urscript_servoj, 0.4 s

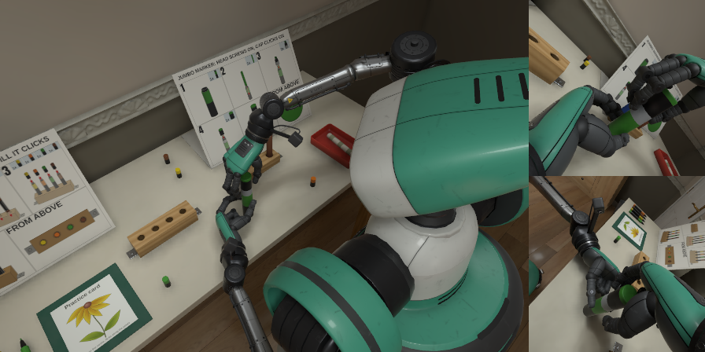R joints 113 31 -112 99 -56 44 140, 458 26 922, 0 -1 -100, -2 100 -1, 47, tips 15 16 124, 24 78 125, 7 77 125, -10 40 66, -22 39 59. L joints -10 14 -13 114 90 -21 9, 457 32 868, 26 -97 0, -97 -26 0, 23, tips 16 -26 124, 23 -65 125, 9 -65 124, -11 -43 56, -22 -42 51. Torso joints 229. Base. Camera -38 385 1663, 50 -42 -75, -66 -75 -1
servoj([1.9642, 0.5428, -1.9495, 1.7228, -0.9811, 0.7601, 2.4498]) # right
rq_move(131) # right
set_thumb([0.015, 0.016, 0.124]) # right
set_index([0.024, 0.078, 0.125]) # right
set_middle([0.007, 0.077, 0.125]) # right
set_ring([-0.010, 0.040, 0.066]) # right
set_little([-0.022, 0.039, 0.059]) # right
servoj([-0.1767, 0.2372, -0.2201, 1.9916, 1.5739, -0.3703, 0.1526]) # left
rq_move(193) # left
set_thumb([0.016, -0.026, 0.124]) # left
set_index([0.023, -0.065, 0.125]) # left
set_middle([0.009, -0.065, 0.124]) # left
set_ring([-0.011, -0.043, 0.056]) # left
set_little([-0.022, -0.042, 0.051]) # left
set_torso([0.229])
set_base([0.000, 0.000, 0.0000])

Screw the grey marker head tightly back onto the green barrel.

servoj([2.0456, 0.5772, -1.8957, 1.7361, -0.9283, 0.8554, 2.4717]) # right
set_index([0.023, 0.077, 0.125]) # right
set_little([-0.021, 0.039, 0.059]) # right
servoj([-0.1783, 0.2367, -0.2217, 1.9927, 1.5714, -0.3695, 0.1528]) # left
rq_move(177) # left
set_thumb([0.016, -0.023, 0.125]) # left
set_index([0.024, -0.068, 0.125]) # left
set_middle([0.010, -0.067, 0.125]) # left
set_little([-0.022, -0.041, 0.051]) # left
